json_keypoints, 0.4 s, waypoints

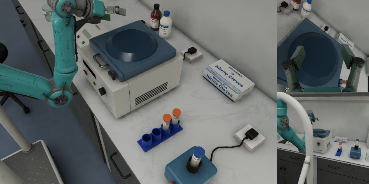R 907 -33 1180, 85 7 -52, 38 -77 51, 79. Camera 524 -769 1678, 36 54 -76, 83 -56 -1
{"arm": {"points": [804.5, -41.7, 1242.3, 887.9, 5.0, 1154.5, 925.2, -71.2, 1205.0]}}

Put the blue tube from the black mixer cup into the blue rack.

{"arm": {"points": [789.1, -174.5, 1235.8, 880.7, -137.9, 1152.6, 897.8, -224.6, 1187.3]}}
